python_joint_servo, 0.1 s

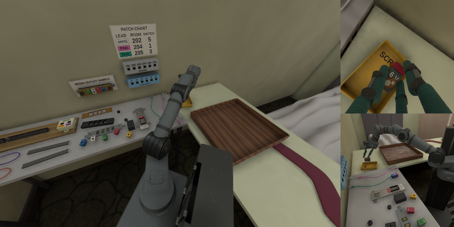R joints 65 29 57 37 0 70 34, 156 -778 995, 24 -48 -84, 38 -76 54, 34. Torso joints 720. Base. Head -69 44. Camera -31 92 1559, 26 -68 -69, -93 -36 0
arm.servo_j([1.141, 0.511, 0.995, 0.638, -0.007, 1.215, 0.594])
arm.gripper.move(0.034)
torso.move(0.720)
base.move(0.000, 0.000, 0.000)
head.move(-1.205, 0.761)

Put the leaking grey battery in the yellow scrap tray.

arm.servo_j([1.110, 0.551, 1.005, 0.665, 0.017, 1.177, 0.583])
arm.gripper.move(0.001)
